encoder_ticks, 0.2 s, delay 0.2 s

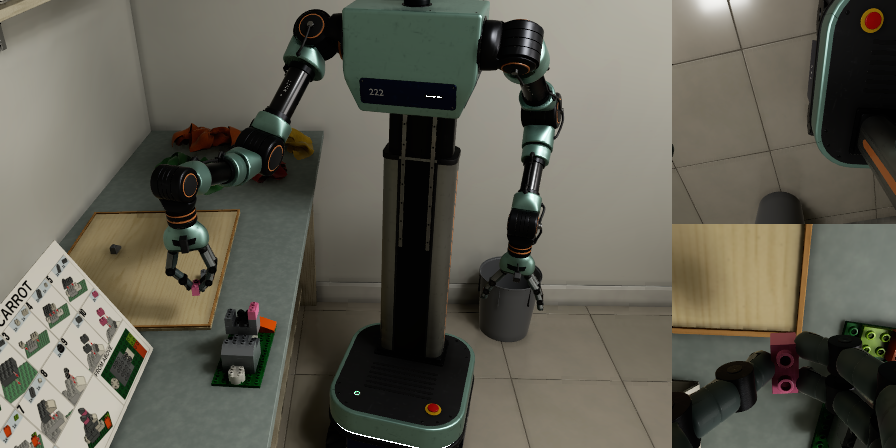R joints 38 14 66 14 -107 -120, 592 -345 911, -2 4 -100, -42 91 5, 9, tips 0 -13 145, 12 14 146, -12 13 146. L joints -51 13 102 10 -50 93, 66 300 637, 0 0 -100, 0 -100 0, 126, tips 0 75 145, 12 -74 147, -12 -74 147. Torso joints 766. Base. Camera 1583 294 1681, -83 -27 -49, -30 95 -2
2485,2210,2804,2205,831,683,9,0,-13,145,12,14,146,-12,13,146,1462,2191,3204,2165,1478,3107,126,0,75,145,12,-74,147,-12,-74,147,766,0,0,2048

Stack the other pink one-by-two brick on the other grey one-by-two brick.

2605,2092,2675,2105,854,825,0,0,11,132,12,-5,138,-12,-6,137,1462,2191,3204,2166,1478,3107,126,0,75,145,12,-74,147,-12,-74,147,766,0,0,2048
